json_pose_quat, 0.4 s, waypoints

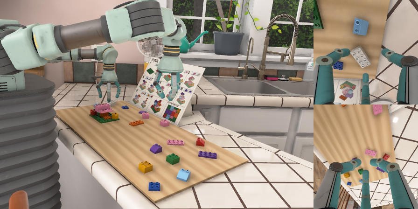R 551 -318 193, 0 0 -100, 57 -82 0, 26, tips 0 -21 146, 18 10 147, -18 11 147. L 624 214 55, 0 0 -100, -47 88 0, 85, tips 0 51 147, 44 -25 147, -44 -25 147. Base. Camera -137 -999 442, 65 70 -28, 74 -67 5
{"right": {"position": [0.551, -0.318, 0.193], "rotation": [0.000, -0.955, -0.297, 0.001], "gripper": 0.026, "thumb": [0.000, -0.021, 0.146], "index": [0.018, 0.010, 0.147], "middle": [-0.018, 0.011, 0.147]}, "left": {"position": [0.624, 0.214, 0.055], "rotation": [0.001, 0.244, -0.970, 0.000], "gripper": 0.085, "thumb": [0.000, 0.051, 0.147], "index": [0.044, -0.025, 0.147], "middle": [-0.044, -0.025, 0.147]}, "base": [0.000, 0.000, 0.000]}

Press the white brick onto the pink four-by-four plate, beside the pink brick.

{"right": {"middle": [-0.018, 0.011, 0.146]}, "left": {"position": [0.624, 0.213, 0.032], "gripper": 0.086}}
